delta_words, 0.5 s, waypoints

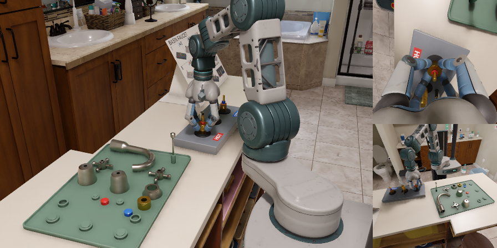R 51 521 1095, 0 100 0, -65 0 76, 26, tips 0 -23 157, 23 0 156, 0 22 157, -23 0 157. Base. Camera 589, 0 43 90, 100 1 0

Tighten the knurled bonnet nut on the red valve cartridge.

R up 1 near 1 cw 64 close 15t500516493i481500490m500477487r521500489 B500500500
